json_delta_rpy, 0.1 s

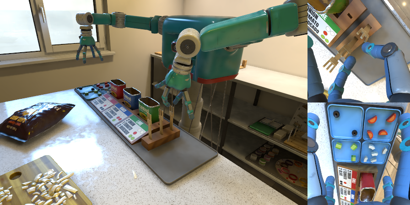R 517 -338 194, 0 0 -100, -83 55 0, 126, tips 0 -73 123, 72 0 123, 0 72 123, -72 0 123. L 386 329 163, 3 -25 -97, -99 -13 0, 18, tips 0 16 123, 93 0 111, 0 -15 123, -96 0 109. Base. Camera 741 835 449, -44 -79 -42, -88 48 2

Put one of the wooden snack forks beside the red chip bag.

{"left": {"position": {"x": -3.6, "y": -4.7, "z": -8.4}}}
